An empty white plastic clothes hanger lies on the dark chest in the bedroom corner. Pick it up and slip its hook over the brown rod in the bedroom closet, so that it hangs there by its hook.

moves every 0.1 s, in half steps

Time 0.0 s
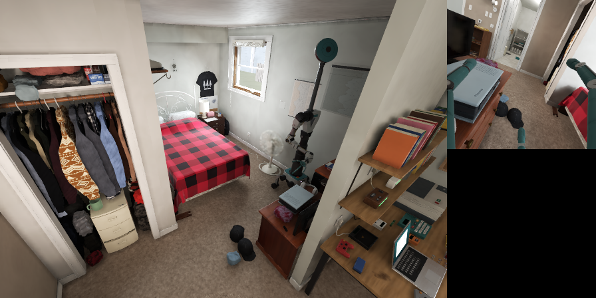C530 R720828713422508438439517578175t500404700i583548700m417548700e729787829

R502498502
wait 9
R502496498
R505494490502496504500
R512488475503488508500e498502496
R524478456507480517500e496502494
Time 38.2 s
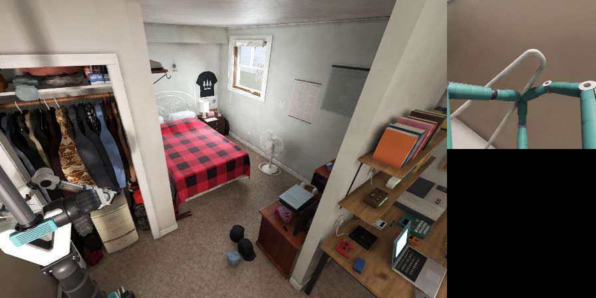C530 R182709431436551442437422501000t500492663i504503666m496504666e290737495

Re525460525
hold
hold
hold
hold
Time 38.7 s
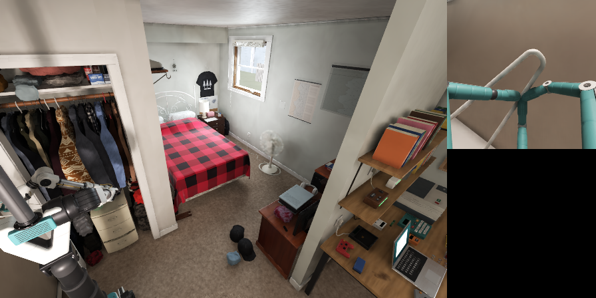C530 R182709431437551442437422501000t500492663i504503666m496504666e292732498

R499496502
R495488520499504502500
R485474552495508504500
R477454594491516506500e518492513
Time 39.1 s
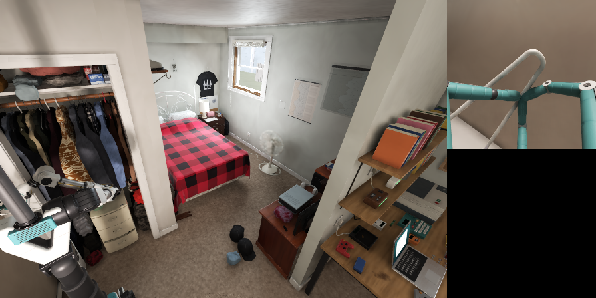C530 R181707436435549442438422504000t500492663i504503666m496504666e293731499

R472430636485520509500e520488517
R476402676481526512500e520480522
R488372709478530517500e518468528
R510340734476530520500e517456534
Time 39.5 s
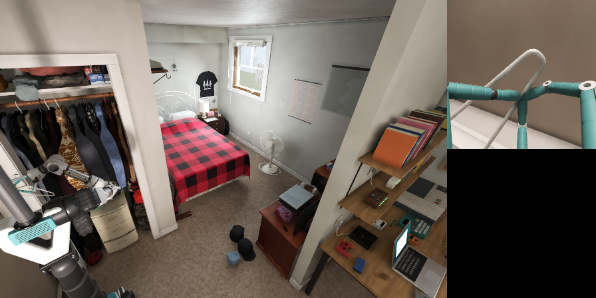C530 R177691463425539447444419520000t500492663i504503666m496504666e296729502

R539310750474530524500e513442541
R573282752472526527500e509426546
R609264742470520529500e509410550
R644256720469514530500e512396552
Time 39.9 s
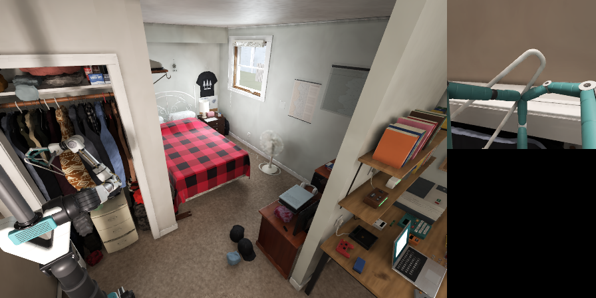C530 R186658502414521453459417539000t500492663i504503666m496504666e297719508

R665264689472506530500e518390551
R669288649476502527500e521392546
R660324610479498522500e524402538
R634364576484496518500e523420528
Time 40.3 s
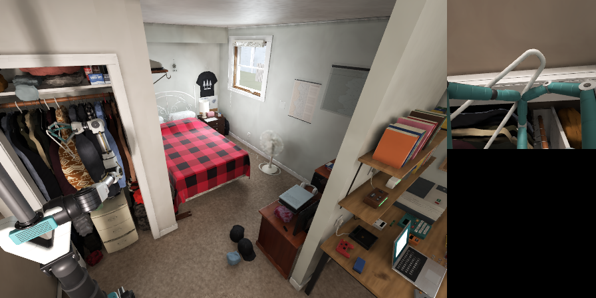C530 R211626527412503453470419550000t500492663i504503666m496504666e300702516

R602404549490496513500e519440519
R564440526493496507500
hold
hold
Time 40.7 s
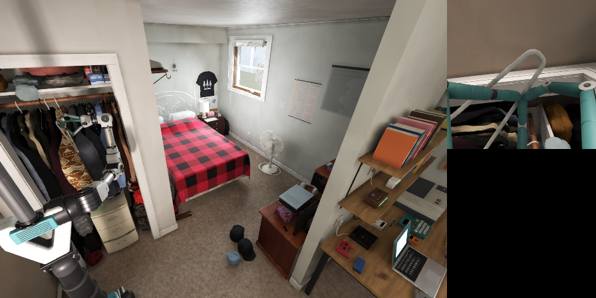C530 R222616532413497451473419553000t500492663i504503666m496504666e302694518

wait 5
R499496494
hold
hold
B502499500
